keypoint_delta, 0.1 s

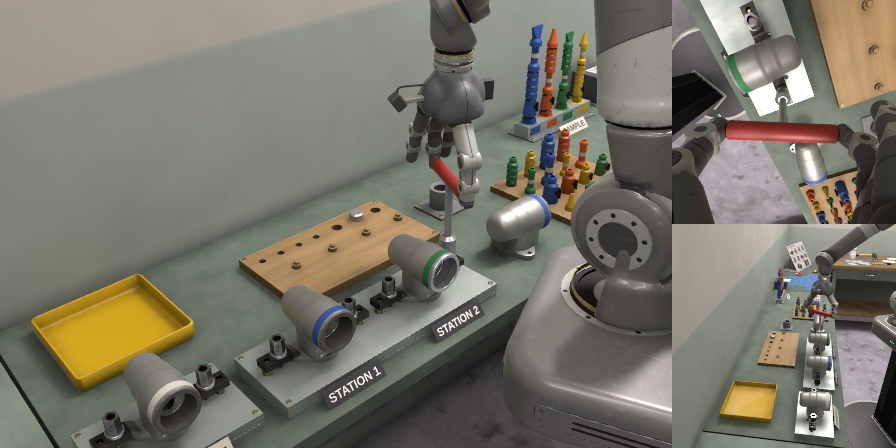R 159 527 1049, 0 100 0, -24 0 97, 113, tips 0 -71 176, 30 98 176, 0 66 178, -30 98 176. Camera 1567, -2 50 86, 100 5 0

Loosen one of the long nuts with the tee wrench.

R499499499540500536461500465t500530500i500500500m500456495r500500500
